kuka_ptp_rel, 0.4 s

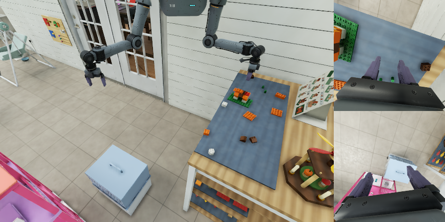R joints 16 15 41 74 2 -96 -45, 415 -602 1007, 0 0 -100, 0 100 0, 94. L joints -3 -9 62 104 -17 -95 23, 229 528 964, 0 0 -100, -93 37 0, 48. Torso joints 671. Base. Camera 1385 -20 1698, -71 -6 -70, -6 100 -2

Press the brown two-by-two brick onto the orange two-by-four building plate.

L: PTP_REL {A1 2.31, A2 2.13, A3 15.12, A4 -4.96, A5 0.11, A6 2.16, A7 -8.40}
